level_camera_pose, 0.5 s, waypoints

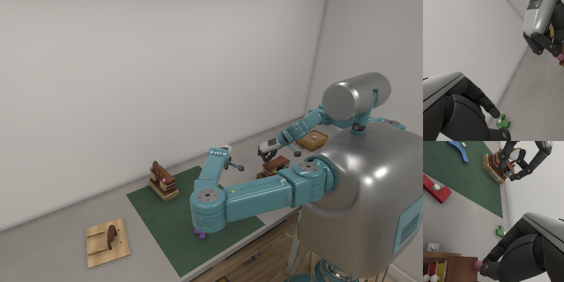R 254 723 1046, 2 94 34, -100 0 8, 0, tips 15 39 125, 17 50 125, 6 44 71. L 70 691 967, 6 93 37, -16 38 -91, 11, tips 15 -29 125, 16 -65 125, 6 -44 74. Base. Camera 844, 0 51 86, 100 -1 0
R563681511502594534400500508000t500500500i500500500m500500500 L518673492506593537484538409011t500500500i500500500m500500500 B500500500

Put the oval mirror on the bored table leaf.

R563685512502594535400499508000t501510497i501492498m500500499 B500501500
